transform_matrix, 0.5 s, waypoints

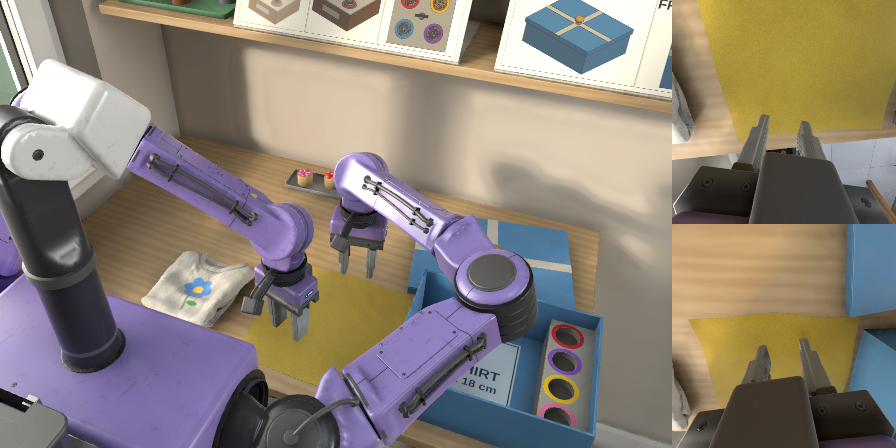R 520 -148 64, 2 1 -100, 17 -99 0, 38. L 342 -94 69, 2 -1 -100, -30 -95 0, 37. Base. Camera -247 -410 841, 71 28 -64, 38 -93 1
right matrix: 0.986 0.165 0.017 0.520 0.165 -0.986 0.005 -0.148 0.017 -0.002 -1.000 0.064; gripper: 0.038
left matrix: 0.953 -0.301 0.019 0.342 -0.301 -0.954 -0.009 -0.094 0.021 0.003 -1.000 0.069; gripper: 0.037
base: 0.000 0.000 0.000

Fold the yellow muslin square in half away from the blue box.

right matrix: 0.997 0.072 0.008 0.527 0.072 -0.997 0.000 -0.144 0.008 0.001 -1.000 0.056
left matrix: 0.987 -0.163 0.011 0.325 -0.163 -0.987 -0.002 -0.116 0.011 0.000 -1.000 0.059; gripper: 0.038
base: 0.000 0.000 -0.001
